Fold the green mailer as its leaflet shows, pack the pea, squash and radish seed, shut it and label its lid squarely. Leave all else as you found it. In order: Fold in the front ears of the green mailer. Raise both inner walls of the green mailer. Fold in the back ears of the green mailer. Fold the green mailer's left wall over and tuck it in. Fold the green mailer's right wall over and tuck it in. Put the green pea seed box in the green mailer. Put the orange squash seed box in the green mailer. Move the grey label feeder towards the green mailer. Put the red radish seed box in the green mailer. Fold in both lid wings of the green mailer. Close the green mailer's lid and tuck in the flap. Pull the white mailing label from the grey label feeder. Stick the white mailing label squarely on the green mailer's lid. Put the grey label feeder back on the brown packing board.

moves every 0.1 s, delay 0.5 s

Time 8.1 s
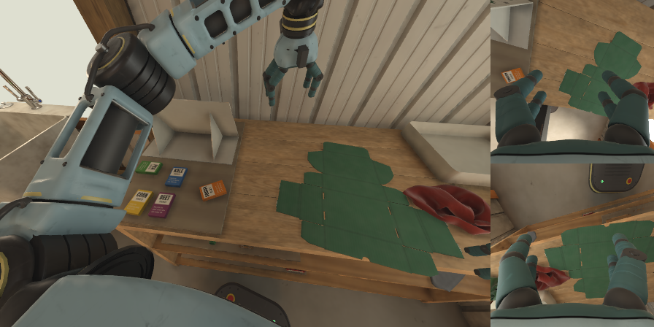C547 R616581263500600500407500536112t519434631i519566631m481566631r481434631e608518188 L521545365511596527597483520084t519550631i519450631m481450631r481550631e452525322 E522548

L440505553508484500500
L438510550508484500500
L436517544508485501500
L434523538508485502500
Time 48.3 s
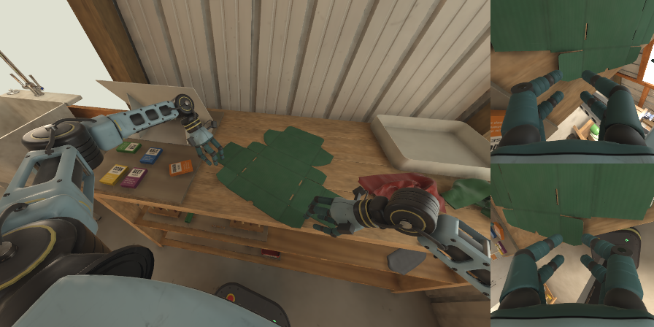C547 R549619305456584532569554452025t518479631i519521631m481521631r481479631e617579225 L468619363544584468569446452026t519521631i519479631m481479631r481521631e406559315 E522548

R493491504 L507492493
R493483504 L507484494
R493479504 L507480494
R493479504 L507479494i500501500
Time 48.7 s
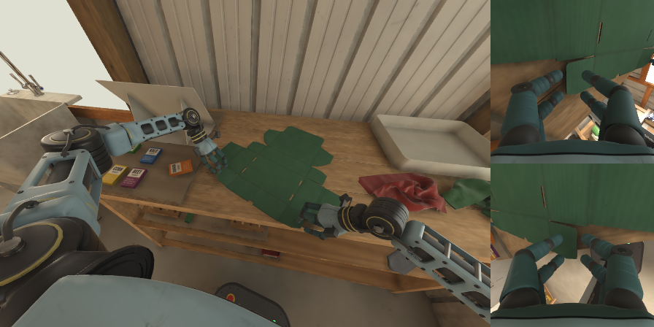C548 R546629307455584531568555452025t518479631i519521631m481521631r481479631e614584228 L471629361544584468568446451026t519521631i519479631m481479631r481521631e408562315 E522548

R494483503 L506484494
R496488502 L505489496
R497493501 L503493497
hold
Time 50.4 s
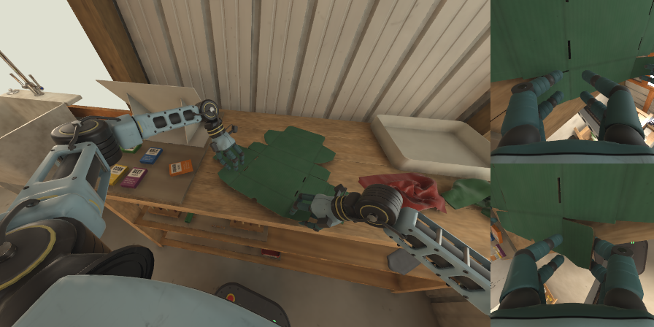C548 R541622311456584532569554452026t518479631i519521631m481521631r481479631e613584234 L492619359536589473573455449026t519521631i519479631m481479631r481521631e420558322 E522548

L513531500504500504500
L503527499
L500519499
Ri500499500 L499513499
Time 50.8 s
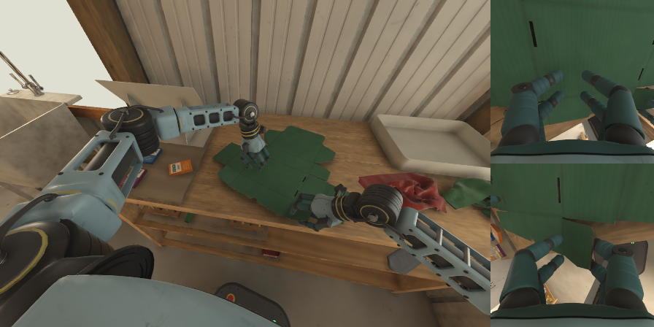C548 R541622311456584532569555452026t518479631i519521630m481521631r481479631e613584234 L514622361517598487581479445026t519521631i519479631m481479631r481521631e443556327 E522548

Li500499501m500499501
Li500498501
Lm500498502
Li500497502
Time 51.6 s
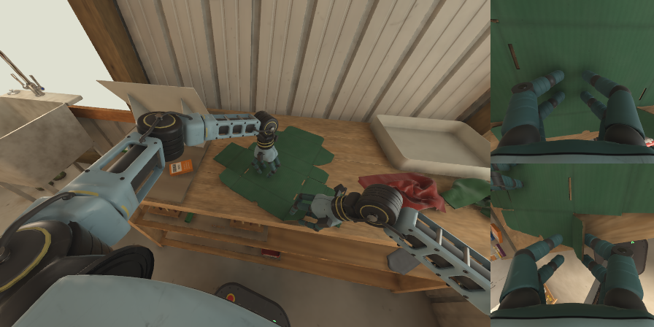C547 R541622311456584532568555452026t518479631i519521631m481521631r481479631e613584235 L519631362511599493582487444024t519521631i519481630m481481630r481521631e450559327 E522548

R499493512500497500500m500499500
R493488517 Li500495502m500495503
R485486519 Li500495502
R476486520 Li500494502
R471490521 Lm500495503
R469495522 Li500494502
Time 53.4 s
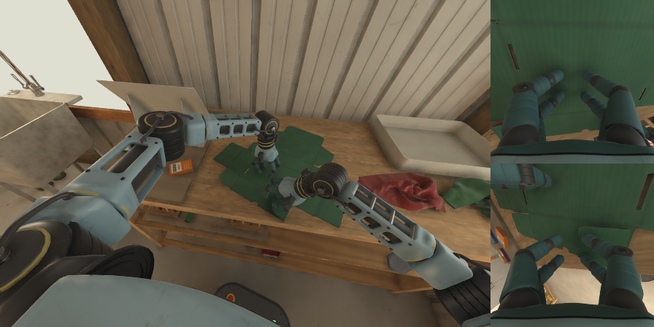C547 R522627328455584530570554454026t518479631i519521631m481520631r481479631e597589255 L519631362510599493582488444025t519521631i519480631m481480631r481521631e450559328 E522548

R525464484i500502501 L497508499m500493502
R534470478 L487497499
R538476477499500499500 L474485499498499498500
R533475489495500494500i500499500 L459478499497499495500
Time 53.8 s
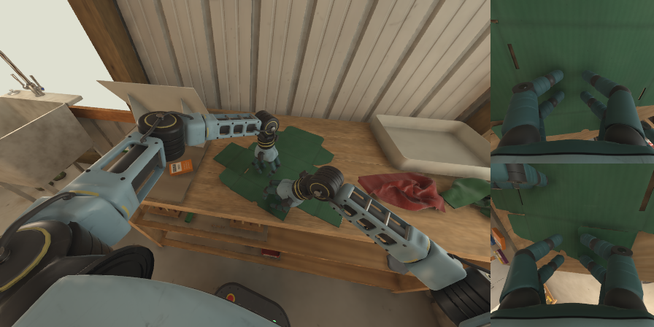C547 R522626327455584531570555454025t518479631i519520631m481520630r481479631e598589255 L519631362510599493582488444025t519521631i519480631m481480631r481521631e450559328 E522548

R523470507491499488500 L449474499495499491500i500497500m500498501
R513475532486499480500 L442479498492500488500i500504499m500503499
R505487552482499474500 L439487499490500486500i500506498m500505498
R500506562482500474500 L438493499489500485500e443502484
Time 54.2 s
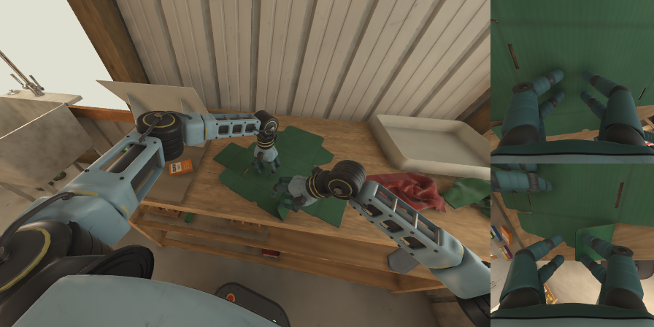C547 R530616322455584531569555453027t518479631i519522631m481521631r481479631e604585249 L517630361510599493582487444028t519521631i519476632m481477632r481521631e446558327 E522548

R496521562485500477500 L438495499488500484500
R493536554 L438495498488500484500
R492545544 L439497497489500484500
R493547534500501496500 L445507498491500486500
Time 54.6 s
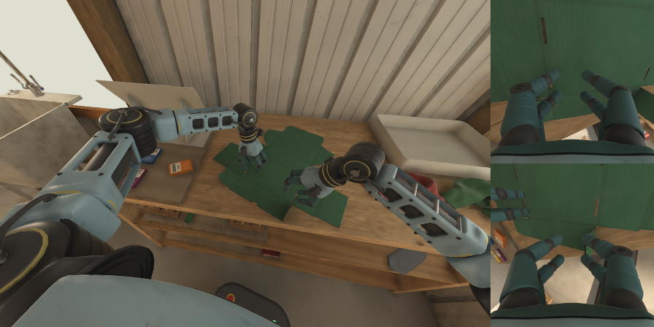C547 R537609328469593521577538449026t518479631i519521631m481521631r481479631e601577259 L502623361521597487581476446029t519521631i519476632m481476632r481521631e428557325 E522548

R495544525 L454516500493500489500
R498537515 L469517501495501493500
R499529508 L483512501
R500520502
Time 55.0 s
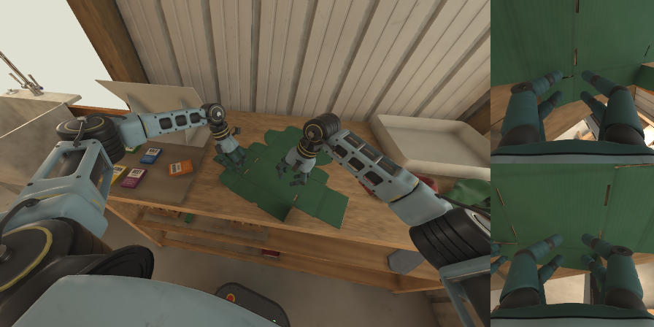C548 R536618345487599507582515445026t518479631i519521631m481521631r481479631e583571275 L484622360537590476575456450026t519521631i519479631m481478631r481521631e412558318 E522548

R501512500
hold
Ri500502501
Ri500503501 L500501501
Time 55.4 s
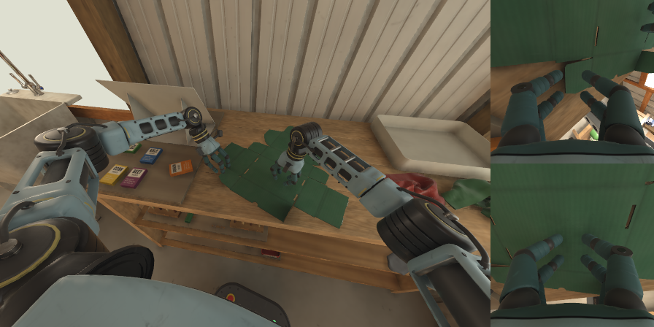C548 R534630351488599507582514445026t518479631i519521631m481521631r481479631e574573278 L472627360545584470570446453026t519521631i519479631m481478631r481521631e407561314 E522548

Ri500504502m500503502
Ri500504502
Ri500504502
Ri500505502
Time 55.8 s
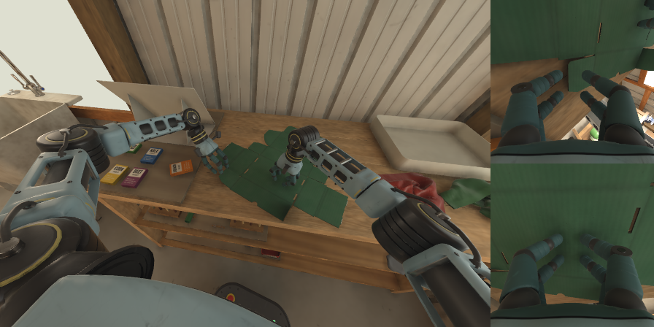C547 R535631353489599508582513445023t518479631i519519630m481519630r481479631e572573279 L472627361545584470569445453026t519521631i519479631m481478631r481521631e407561316 E522548

Rm500503503
Ri500505503 L501500501
Ri500506503m500504503 L502501502
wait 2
Ri500506502
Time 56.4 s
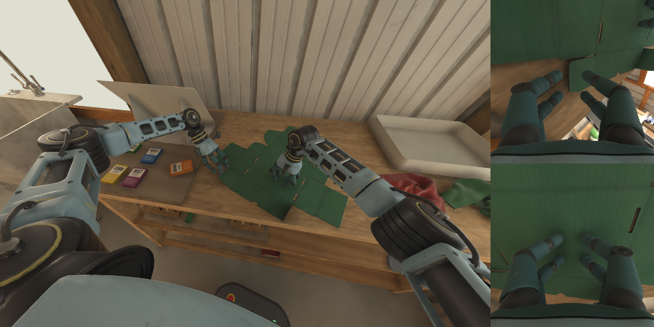C547 R535631353489599507582513445024t518479631i519519630m481520630r481479631e572573279 L472627361545584470569446453026t519521631i519479631m481478631r481521631e407561316 E522548

Ri500507502
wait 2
Rm500504503 L504506498
L507511496
Ri500508503m500505503 L511512494
R501510500501500501500 L513508493
L513503492
Ri500508502 L511501493
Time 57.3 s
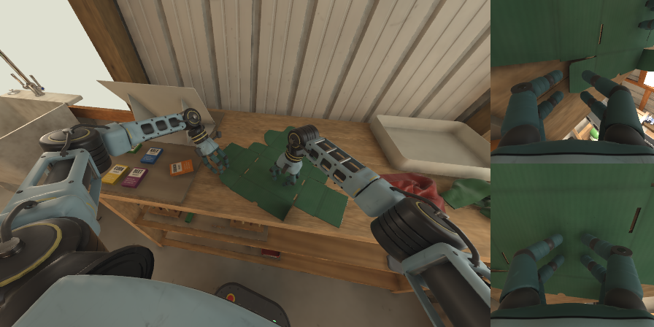C547 R535631353489599507582513445025t518479631i519520631m481520631r481479631e572573279 L472627362545584470569446453026t519521631i519479631m481478631r481521631e408562316 E522548

Rm500505502 L509497494
L508492495
Ri500509502 L509485495
L510478494
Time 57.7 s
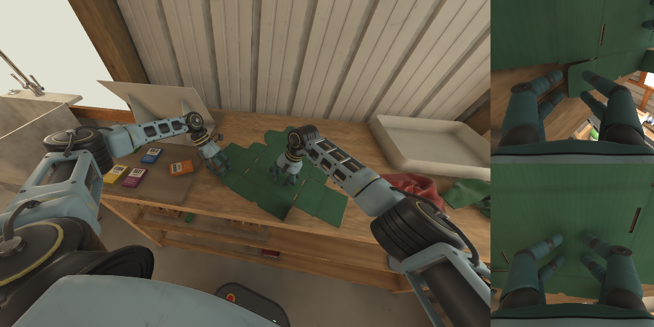C547 R535631353489599507582513445025t518479631i519520631m481521631r481479631e572573280 L475630360545584470569446453025t519521631i519479631m481480631r481521631e409563316 E522548

L513475492
L516475490
L520476487
Ri500509501 L524479484i500501500m500501500
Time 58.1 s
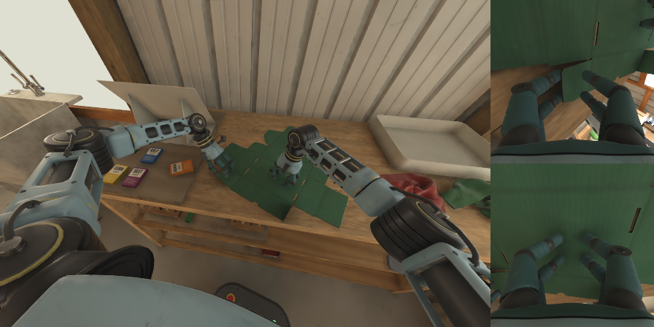C547 R535631353490599507582513445025t518479631i519520631m481521631r481479631e572573279 L478628358545584470569446453026t519521631i519479631m481479631r481521631e408562316 E522548

L528484482
L531489480e507496505
Ri500509502m500505502 L533496479i500502500e509498506
L533502478e511499507
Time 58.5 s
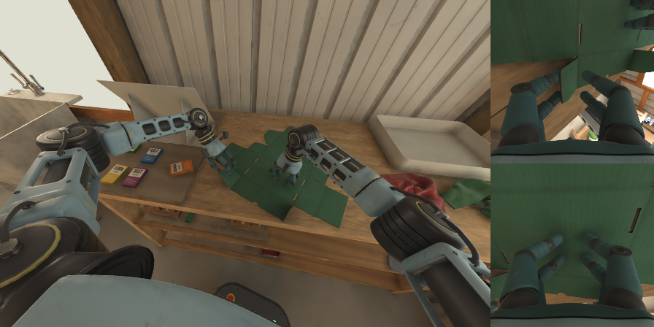C547 R535631353490599507582513445025t518479631i519520631m481521631r481479631e572573279 L482621355545584470570446453027t519521631i519478631m481478631r481521631e407560316 E522548

L531510479m500502500
L528516481
L524522484
Rm500506502 L520526487
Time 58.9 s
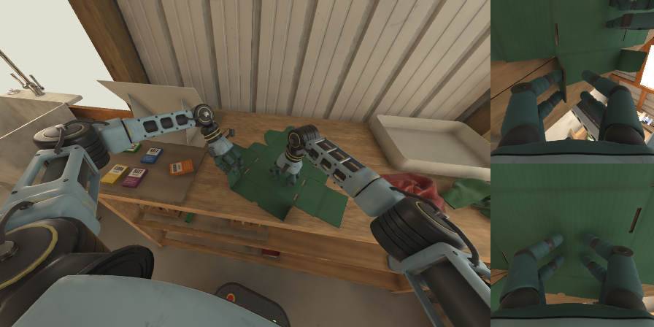C547 R535631353489599507582513445026t518479631i519521631m481521631r481479631e572573279 L489617350545584470570446453027t519521631i519478631m481478631r481521631e409559317 E522548

L514526491i500499500m500501499
L509523494m500501499
L505516497
L502508499m500499500
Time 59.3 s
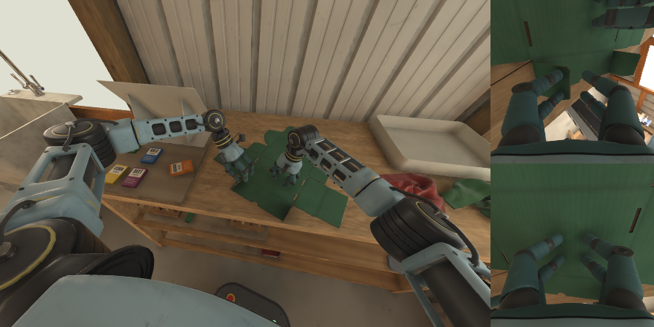C547 R535631353489599507582513445026t518479631i519521631m481521631r481479631e572573279 L499621344545584470570446453025t519521631i519480631m481479631r481521631e412560319 E522548

L498493502
L494480505m500498501
L485468511i500497501m500498501
R502507498 L476464517
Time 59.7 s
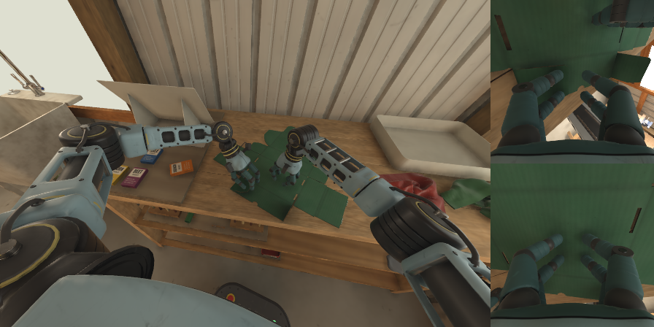C547 R534631353489599507582513445026t518479631i519521631m481521631r481479631e572573279 L502628341545584470569446453025t519521631i519480631m481480630r481521631e415563320 E522548

R504492489 L467470523i500499500
R506474479 L464479525501500502500
R508456469i500507502 L471491517510499510500i500501500
R509444461501500500500i500498500m500499500 L481500506521497518500t500499500m500501500r500498500
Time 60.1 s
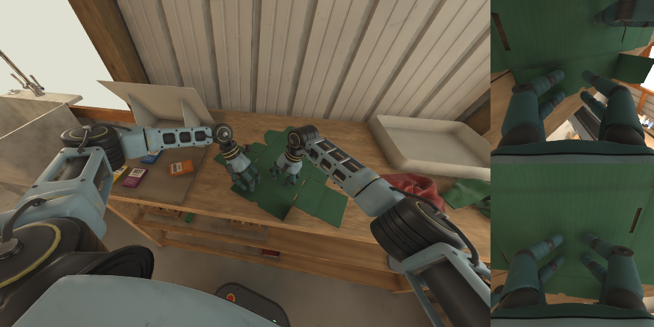C547 R534631353489599507582513445026t518479631i519521631m481521631r481479631e572573279 L501625342545584470570446453025t519521631i519480631m481480631r481521631e413561319 E522548

R506448451502500498500i500494498m500496498 L489510497530496525500t500495499i500507498m500507498r500492498e498485500
R503458443503500496500i500493498 L494516496532496526500t500499500i500501500m500501500r500499500e505488504
R500472436505501494500m500497499 L498514497525497520500t500499500i500501500m500500501e508490506
R498484434505501493500i500498500 Lm500499501e508496505
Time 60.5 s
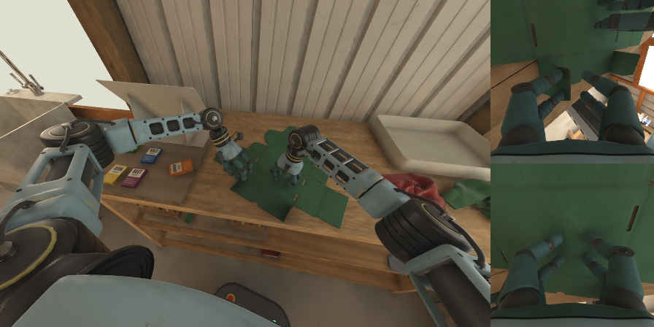C548 R535626347489599508582514445033t518479631i519528633m481526633r481479631e579572275 L490616348544585471571448452026t519521631i519478631m481479631r481521631e408558315 E522548

R497500440505501493500t500504499i500494498m500493498r500506498 Lr500501500
R496515451504501494500t500502500i500497500m500497500r500502500 L500501499
R497526468t500504499i500493498m500493498r500507498e508516486
R499531482t500499501i500501501m500501501r500499501
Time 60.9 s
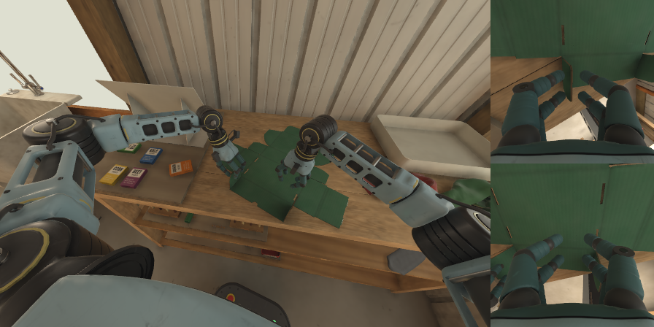C547 R537611333492599512582513445027t518479631i519522631m481522631r481479631e591570271 L487620349521598500582483445021t519519631i519481631m481481631r481518631e408554316 E522548

R500526492
R501519496i500502501
R500510498
hold
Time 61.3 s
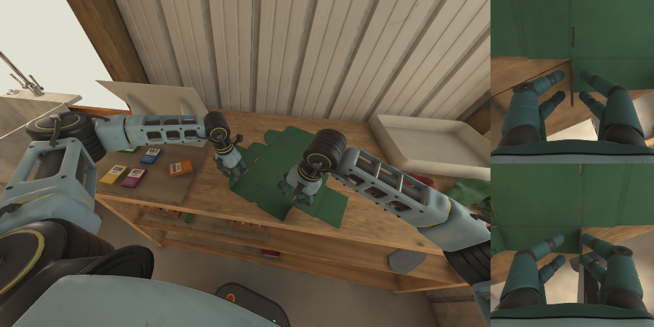C547 R536612319498598517583511445021t518481631i519518630m481518631r481482630e598573265 L487621349516598506583490445021t519519631i519481631m481481631r481519631e408554316 E522548

hold
hold
hold
hold
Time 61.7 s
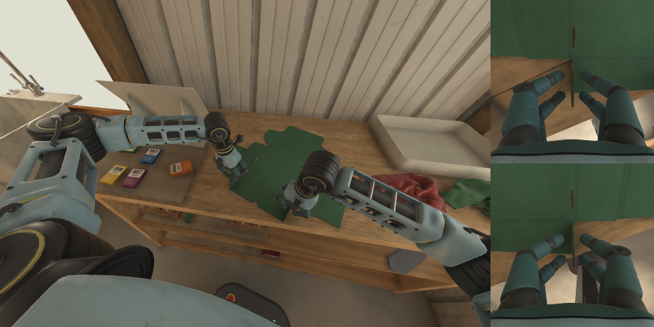C548 R536621316499598517583510445022t518481631i519519631m481519631r481482631e598576263 L487621349516599506583490445021t519519631i519481631m481481631r481519631e408554316 E522548

hold
L500499497
hold
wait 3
Rt500503499i500497499m500497499r500503499 L499500499t500495500i500504500m500505500r500495500
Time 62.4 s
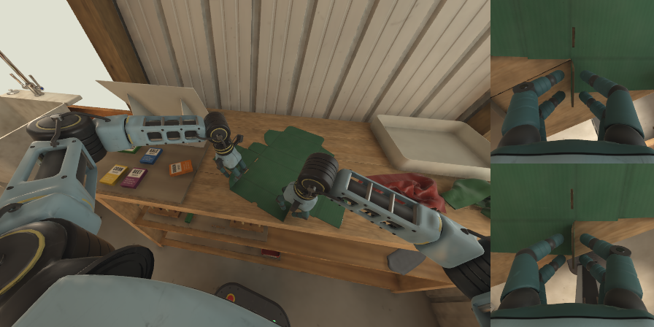C548 R536621316499598517583510445022t518481631i519519631m481519631r481481631e598577263 L487621349516599506583490445021t519519631i519481631m481481631r481519631e408554316 E522548

R500501499t500507498i500491497m500490497r500509497 L498500500
Rt500505500i500496500m500495500r500505500 Lt500495500i500504500m500506500
Rt500504501i500497501m500497501 Lt500495500i500504500m500506500r500495500
Rt500503501i500499502m500498502r500502502 L499500499t500495500i500504500m500506500r500495500
Rt500505500i500497501m500496501r500503501 Lt500495500i500504500m500506500r500495500
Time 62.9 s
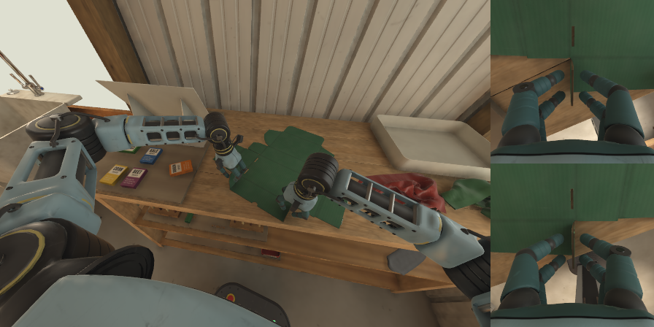C548 R536621316499598517583510445021t518481631i519518631m481518631r481482631e598577263 L487621349516599506583490445019t519517631i519482631m481482631r481518631e408554316 E522548

Rt500506500i500495500m500495500r500505500 Lt500495500i500504500m500506500r500495500
Rt500505500i500495500m500494500r500506500 Lt500495500i500504500m500505500r500495500
Rt500505500i500495500m500494500r500505500 Lt500500499i500504500m500501499r500495500
Rt500500499i500495500m500499499r500505500 Lt500501499i500504500r500501500
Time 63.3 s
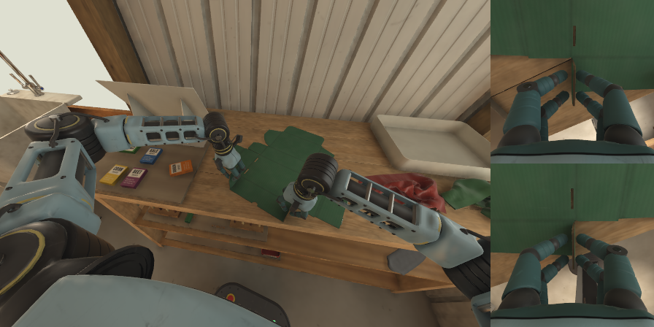C548 R536621316499598517583510445009t518488631i519513631m481512631r481488631e598577263 L486621349516598506583490445006t519510631i519487631m481490631r481511631e408554316 E522548

Rt500506497i500492496m500490495r500507496 Lt500495498i500504498m500509496r500495497
Rt500512494i500484491m500482490r500515491 Lt500488496i500511494m500517493r500486493
Rt500516492i500479487m500476486r500521487 Lt500484493i500518490m500523488r500478488
Rm500477487 Lt500484492i500520489m500524487r500478488
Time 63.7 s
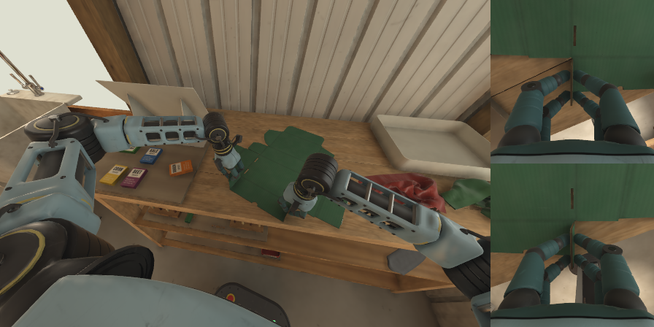C548 R536621316499598517583510445000t518492632i519509632m481509633r481492632e598577263 L486621349516599506583490444001t519508631i519491631m481491632r481508632e408554316 E522548

Lm500525486
hold
hold
hold
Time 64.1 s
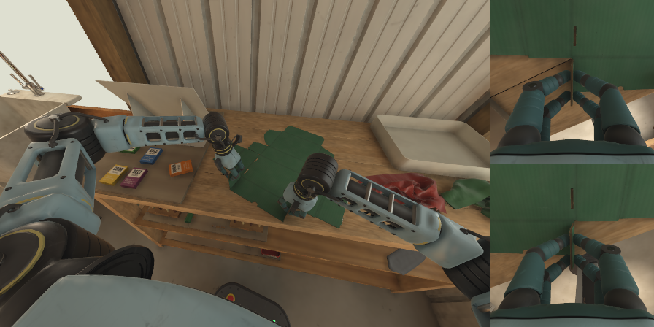C548 R536621316499598517583510445000t518493631i519507631m481507631r481494630e598577263 L486622349516599506582490444000t519506631i519492630m481493632r481506630e408554316 E522548

R502499496500499500500 L501499495500499500500
R505499493500498500500 L503499490500498500500
R509499487500496500500 L505499480500496500500
R513499481500495500500 L507499471500494500500
R517499475500493500500 L509499462500492500500
R520500471500491500500 L511500455500491500500
R521500468500490500500 L512500451500490500500
R522500468500490500500 L513500449500490500500
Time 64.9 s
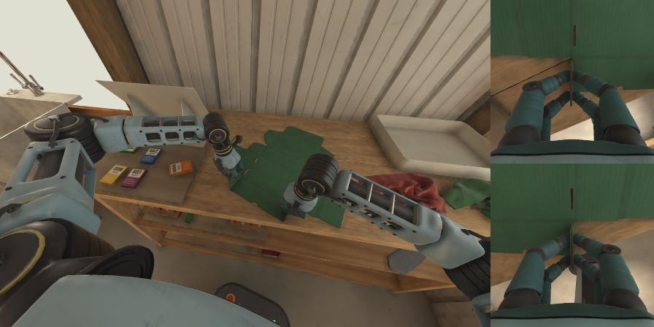C548 R537621315499599517584510446000t518494631i519507631m481507631r481494630e599577261 L486621347516599506583490446000t519506631i519492630m481493632r481506630e408554316 E522548

R520500470500491500500 L512499453500490500500
R518499474500492500500 L511499458499491500500
R514499480500494500500 L508499467499493499500
R510499485499496500500t500511495i500484492m500483491r500515492 L506500476t500489495i500516492m500519491r500485492
